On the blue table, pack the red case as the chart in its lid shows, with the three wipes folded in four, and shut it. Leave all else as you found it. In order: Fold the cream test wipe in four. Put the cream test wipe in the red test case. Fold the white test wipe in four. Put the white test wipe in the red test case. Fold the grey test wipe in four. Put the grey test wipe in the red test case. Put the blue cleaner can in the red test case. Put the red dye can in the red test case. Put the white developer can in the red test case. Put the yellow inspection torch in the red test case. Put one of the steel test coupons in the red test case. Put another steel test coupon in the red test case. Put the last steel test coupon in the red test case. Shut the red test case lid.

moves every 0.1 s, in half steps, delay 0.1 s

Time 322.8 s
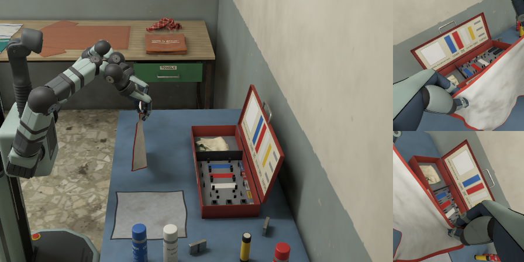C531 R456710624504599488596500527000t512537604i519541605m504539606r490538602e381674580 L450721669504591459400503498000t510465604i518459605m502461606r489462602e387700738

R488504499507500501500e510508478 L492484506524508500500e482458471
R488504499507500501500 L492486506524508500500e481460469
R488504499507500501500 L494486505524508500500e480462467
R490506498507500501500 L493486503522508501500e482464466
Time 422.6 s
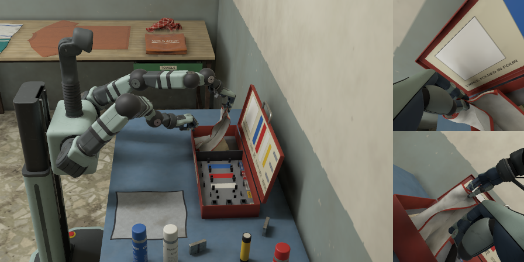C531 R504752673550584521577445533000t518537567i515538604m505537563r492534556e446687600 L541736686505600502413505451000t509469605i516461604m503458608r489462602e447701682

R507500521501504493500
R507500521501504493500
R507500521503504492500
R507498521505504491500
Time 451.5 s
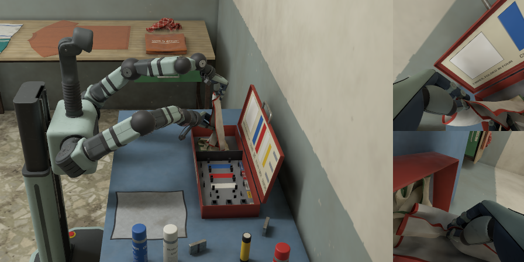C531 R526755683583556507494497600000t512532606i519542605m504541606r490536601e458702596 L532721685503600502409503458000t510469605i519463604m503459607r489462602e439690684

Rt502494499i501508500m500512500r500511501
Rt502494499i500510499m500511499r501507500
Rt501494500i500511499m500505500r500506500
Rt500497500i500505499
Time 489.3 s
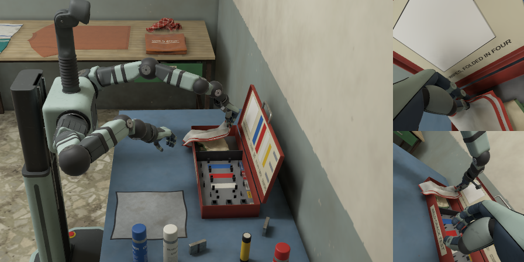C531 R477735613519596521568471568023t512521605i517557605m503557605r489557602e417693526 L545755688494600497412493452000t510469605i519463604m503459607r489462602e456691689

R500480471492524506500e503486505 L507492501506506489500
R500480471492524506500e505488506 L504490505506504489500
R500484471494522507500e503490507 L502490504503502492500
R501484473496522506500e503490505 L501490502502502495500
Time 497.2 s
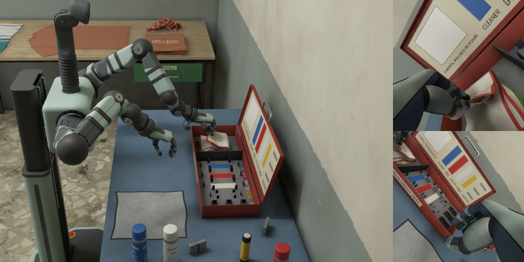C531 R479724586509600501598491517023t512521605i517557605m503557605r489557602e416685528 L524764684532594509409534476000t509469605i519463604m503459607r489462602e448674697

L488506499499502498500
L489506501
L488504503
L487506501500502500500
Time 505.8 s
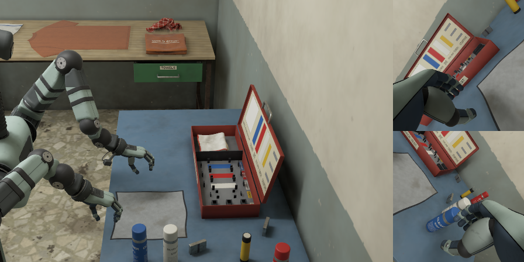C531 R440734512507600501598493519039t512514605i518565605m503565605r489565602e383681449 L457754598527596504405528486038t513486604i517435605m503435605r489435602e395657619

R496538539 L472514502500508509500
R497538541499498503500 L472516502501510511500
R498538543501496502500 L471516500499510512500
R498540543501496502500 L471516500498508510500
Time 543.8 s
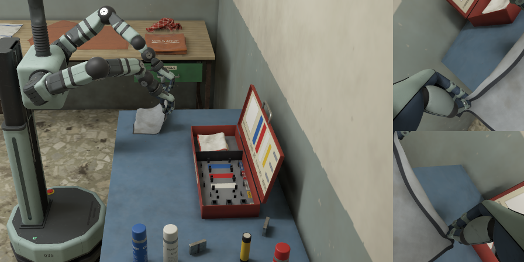C531 R473756720500600500597500525000t513533605i517540605m503543606r489538602e408681664 L472755769500600500400500510000t513469605i518458605m503460605r489461603e394673805

R514498502 L518498501
R513498500 L518498501
R513498500 L516498501
R512500501 L514498502
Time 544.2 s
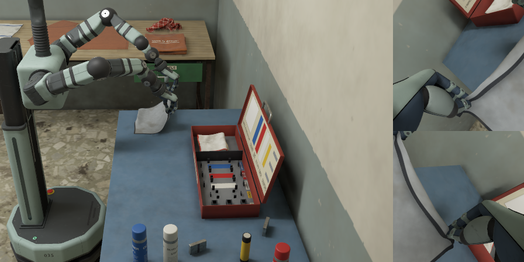C531 R477756720500600499597500525000t513533605i517540605m503543606r489538602e409682666 L476755769500600500400500510000t513469605i518458605m503460605r489461603e396674804

R509500500 L512498503
R507498501 L510498502
R503498501502500499500 L504498500
R500498500
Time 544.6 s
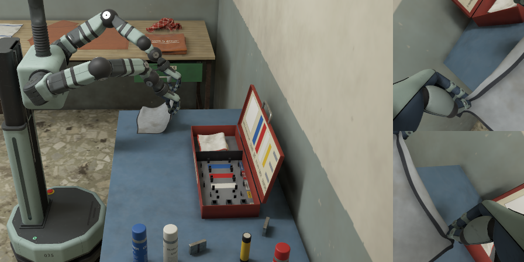C531 R479756720500600500597500525000t513533605i517540605m503543606r489538602e410683667 L479755770500600500400500510000t513469605i518458605m503460605r489461603e397676803

hold
hold
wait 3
R491500500499500498500 L491500500501500497500
R486502498 L484500499
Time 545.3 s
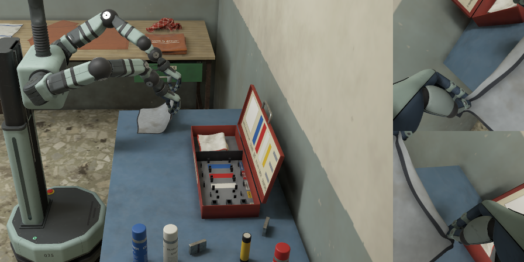C531 R480756720500600500597500525000t513533605i517540605m503543606r489538602e410683667 L479755770500600500400500510000t513469605i518458605m503460605r489461603e397676802

R483502497501500497500 L479500498501500497500
R481504498500500496500 L477502498501500497500
R481506498 L477502498500498496500
R481506498501500497500 L478502499
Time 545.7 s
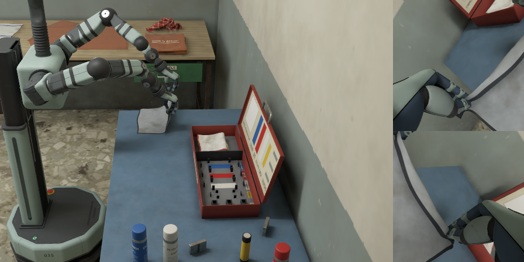C531 R477757720503600500597497525000t513533605i517540605m503543606r489538602e409682665 L476755769502600500401502510000t513469605i518458605m503460605r489461603e396674804

R479504498500500496500 L477506498501500497500
R479506498500500496500 L475506498500500496500
R479508498500500496500 L475506498500500496500e496504515
R479508498500500496500 L475506498500500496500
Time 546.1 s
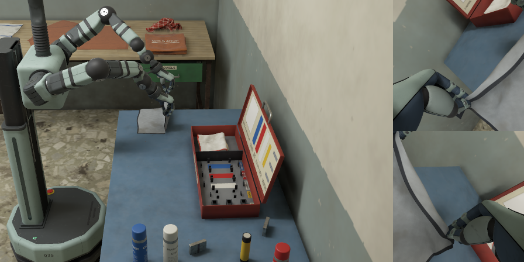C531 R473759720505600500597495525000t513533605i517540605m503543606r489538602e408682663 L471756769505600500401505509000t513469605i518458605m503460605r489461603e394673806

R479506497 L472508497500500496500
R477508498501500497500 L472508497500500496500
R477510498 L474510497
R478512499 L475512498
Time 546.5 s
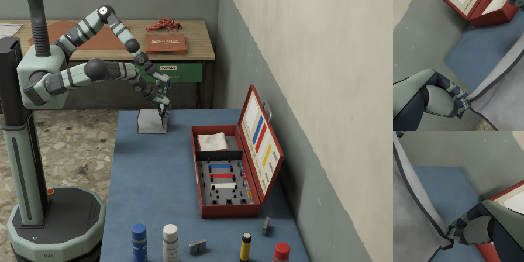C531 R469761719508600501596492525000t513533605i517540605m503543606r489538602e408682661 L465758769509600500401509509000t513469605i518458605m503460605r489461603e393673809

R478512499 L475514498
R479512498 L475514498
R479514497 L475516498
R477514498 L474518497
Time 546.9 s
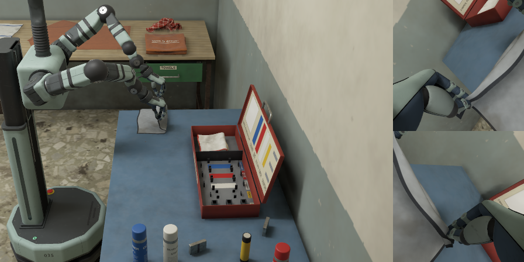C531 R464763719508600501596492525000t513533605i517540605m503543606r489538602e408682660 L460762768509600501401509509000t513469605i518458605m503460605r489461603e392672810

R477514498 L475520498
R479514498 L475520498
R479514498e505512497 L475518498
R479514498e505512497 L477518498
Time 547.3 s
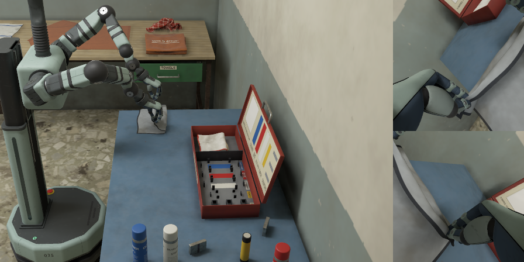C531 R460767718508600501596492525000t513533605i517540605m503543606r489538602e408683659 L455766768509600500401509509000t513469605i518458605m503460605r489461603e393673810

R479514498e504510500 L478518499501500502500
R481514498499500503500 L478516499502500504500
R481514498498500505500 L479516498500500504500
R482512499500500504500 L481516498500500504500
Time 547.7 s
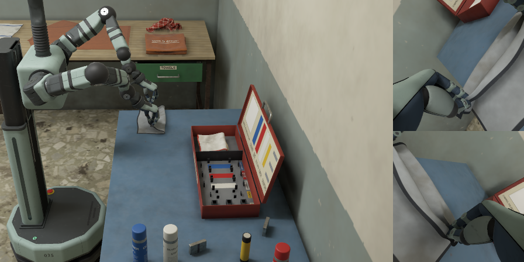C531 R456770718508600500596493525000t513533605i517540605m503543606r489538602e409685659 L450770767507600501401507509000t513469605i518458605m503460605r489461603e393674810

R482512499500500504500 L481516498500500504500
R484512499500500504500 L481514498500500504500
R484512499500500504500 L481514498500500504500
R484512499 L482514499
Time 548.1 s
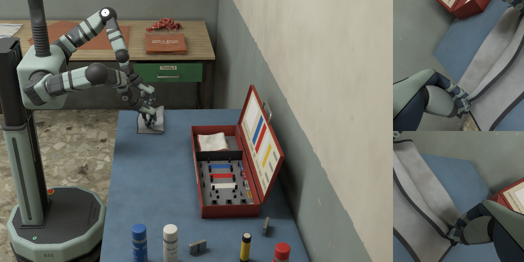C531 R452773718504600500597496525000t513533605i517540605m503543606r489538602e409686659 L446774767504600501400504509000t513469605i518458605m503460605r489461603e394675810

R487510500499500503500 L484514499499500503500
R489508501500500504500 L486512498499500503500
R488508499 L487510500499500503500
R488508499 L488510499
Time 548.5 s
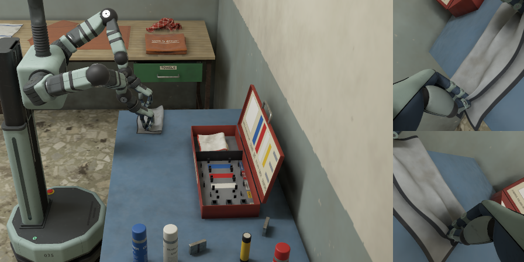C531 R450776718501600500597499525000t513533605i517540605m503543606r489538602e409687659 L443777767502600500400502509000t513469605i518458605m503459605r489461603e395677809

L493506499501500502500
hold
R497500499
hold
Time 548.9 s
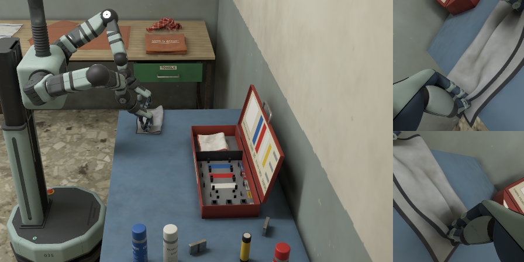C531 R448777718501600500597499525000t513533605i517540605m503543606r489538602e410687659 L442779767500600500400500509000t513469605i518458605m503459605r489461603e396677809

L497498499
hold
Rt502524489i499488494m501494496r500503501 Lt502479490i499512494m501505497r500498500
Rt501508496i500504501m500505499r500507500 Lt501493496i500499499m500494499r499491501
Rt500490499i501518502m500517501r499522501 Lt500509499i501485500m500482500r499479500
Rt500483499i501517500m500520500r500520500 Lt500516500i502480500m500479500
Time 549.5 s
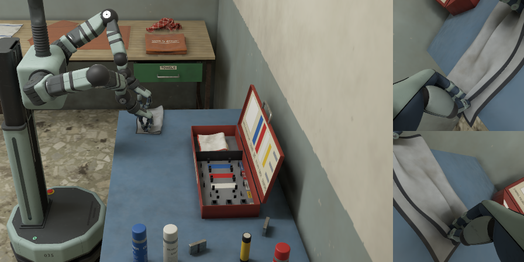C531 R448777718501600500597499525000t513533605i517544606m503545605r489542602e410687659 L442778767500600500400500509000t513468604i516456605m504456605r489457603e396677809

Rt500479500i500519499 Lt500519501i501480499m500482500r501487499
Rt500487500i500511499r501509499 Lt500511501i500489500m500491500r501491499
Rt500495500i500505499 Li500497500m500497500
Ri500501500
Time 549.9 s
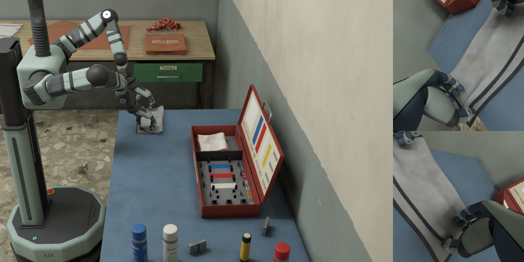C531 R448777718501600500597499525036t513515604i518563606m503563605r489561602e410687659 L442778767500600500400500509036t513485604i517436605m504437605r489439602e396677809

hold
hold
L496498500
R493498499 L494498501
R490498498 L492498502
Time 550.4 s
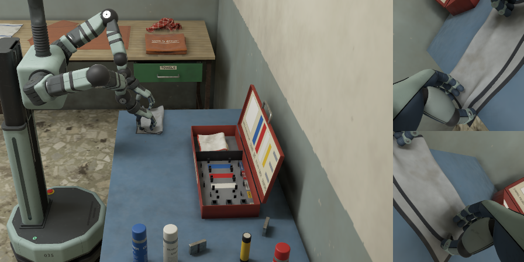C531 R448777718501600500597499525036t513515604i518563606m503564605r489564602e410687659 L441778767500600500400500509036t513485604i517437605m504436605r489436602e396677809

R492498497 L491500500
R493498499 L491500500
R491498500 L491500500
R490500498 L492498502
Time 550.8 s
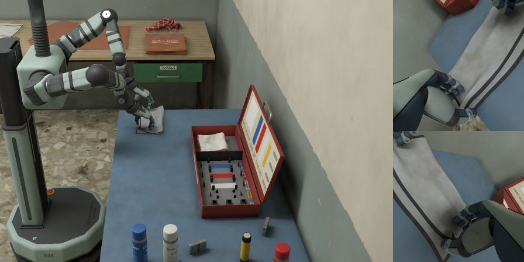C531 R447777717501600500597499525036t513515604i518563606m503564605r489564602e409687659 L440779767500600500400500509036t513485604i517437605m504436605r489436602e396677809

R490500498 L490498502
R492498497 L489498501
R492498497 L491498500
R490498498 L491500500
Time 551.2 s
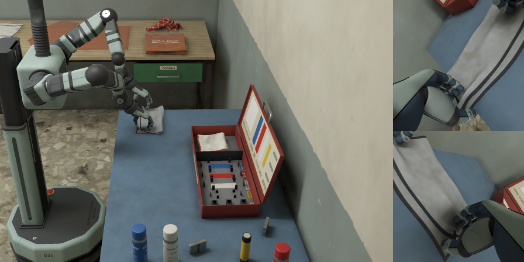C531 R445777717501600500597499525036t513515604i518563606m503564605r489564602e409686658 L438778767500600500400500509036t513485604i517437605m504436605r489436602e395676810

R490500498 L491500500
R491498500 L491498500
R490496498 L489496501
R488492499 L488492499
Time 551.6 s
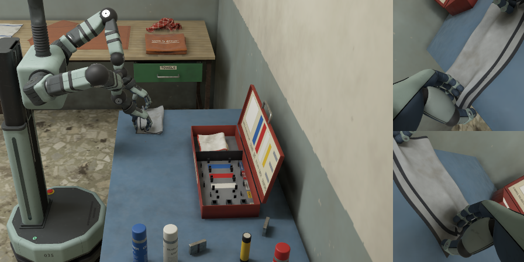C531 R443777716501600500597499525036t513515604i518563606m503564605r489564602e409686658 L437778767500600500400500509036t513485604i517437605m504436605r489436602e395676810

R488488499 L488488499
R489482501 L488482499
R491476500 L491476500
R491472500 L493472499e486488509
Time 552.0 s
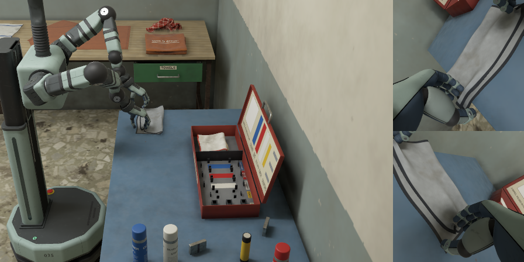C531 R441774716501600500597499525036t513515604i518563606m503564605r489564602e408684658 L435775767500600501400500509036t513485604i517437605m504436605r489436602e393674810

R494468501 L493468499
R496466500499500503500e490486493 L494466501
R496464500 L496464500
R497472499 L497472499
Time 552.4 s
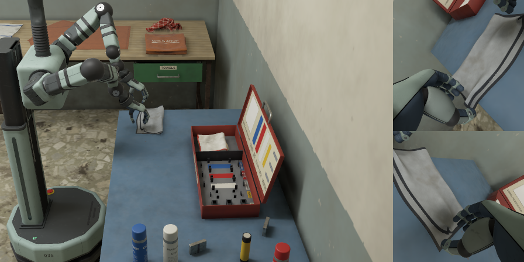C531 R440767716500600500597500525036t513515604i518563606m503564605r489564602e405680657 L434768767500600500400500509036t513485604i517437605m504436605r489436602e389670811

hold
hold
hold
hold
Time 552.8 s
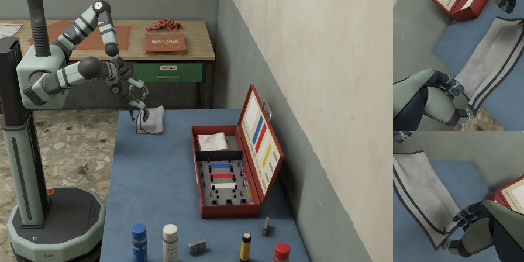C531 R440765716500600499597501525036t513515604i518563606m503564605r489564602e404678656 L434766767500600500400500509036t513485604i517437605m504436605r489436602e387668812

R497490493501500497500 L497498508497506495500t500503500i500496500m500496500r500496500
R498482486 L496498515495512489500t500507500i500492500m500493500r500493500
R499478483501502497500 L494498520495512485500t500510500i500489500m500490500r500490500
R498478481 L495498522495512485500t500510500i500490500m500490500r500490500
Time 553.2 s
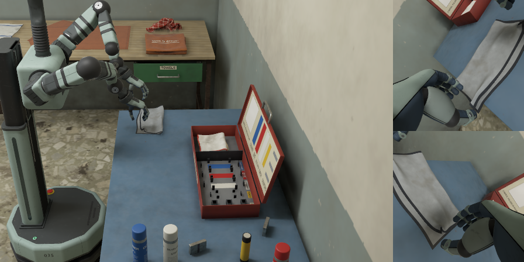C531 R441763714501600500597499525036t513515604i518563606m503564605r489564602e403677654 L434766769506600498401506514045t513489604i517432605m503432605r489431602e386669817

R499478478501502497500 L498498523493516485500t500507500
R498476477 L498500523492518484500
R498476477501500497500 L497500526492516484500m500499500
R497474475500500496500 L497498526493518481500
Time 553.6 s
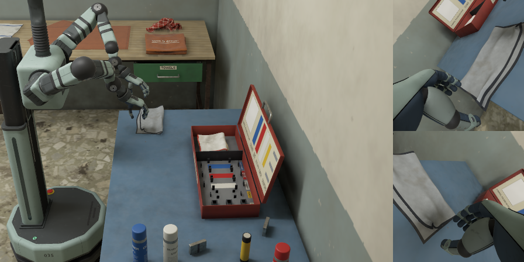C531 R441758709503600501597497524036t513515604i518563606m503564605r489564602e399675649 L434766774517598492405518525061t513497604i517424605m503424605r489423602e379677832

R498474472 L498498525493518479500
R499474470501502497500 L498500525493518479500
R499474470501502497500 L502500523493520479500
R496474469501502497500 L501500522492522477500
